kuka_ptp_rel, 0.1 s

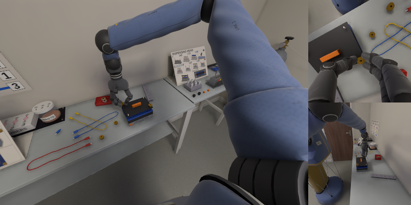R joints 117 26 -114 111 -71 18 106, 702 -65 119, 0 0 -100, 39 92 0, 12, tips 0 -18 177, 15 14 177, -15 19 178. Torso joints 619. Base. Camera 134 -37 592, 69 -29 -66, -39 -92 0

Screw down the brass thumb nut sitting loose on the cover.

PTP_REL {A1 0.07, A2 0.02, A3 0.08, A4 0.06, A5 -0.08, A6 0.06, A7 0.04}
GRIP(12.2)
SET_thumb({thumb_x 0.0, thumb_y -3.1, thumb_z 0.1})
SET_index({index_x 0.0, index_y 1.1, index_z -0.9})
SET_middle({middle_x 0.0, middle_y 2.1, middle_z 0.1})
